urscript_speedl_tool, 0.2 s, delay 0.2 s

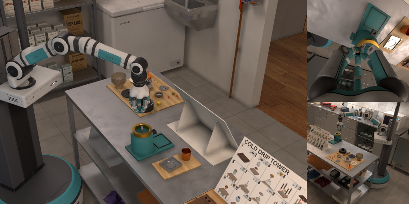R -60 1137 1695, 0 100 0, 7 1 -100, 11, tips 0 -13 147, 14 -4 147, 9 11 148, -8 12 148, -14 -5 148. Base. Camera 2146, 1 54 84, 100 -1 0

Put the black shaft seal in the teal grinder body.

speedl(in_tool([0.002, -0.001, 0.001, 0.00, 0.00, 0.00]), a=5)
rq_move(255)
set_thumb([0.000, 0.000, 0.000])
set_index([0.000, 0.000, 0.000])
set_middle([0.000, 0.000, 0.000])
set_ring([0.000, 0.000, 0.000])
set_little([0.000, 0.000, 0.000])
set_base([0.063, -0.036, 0.00])
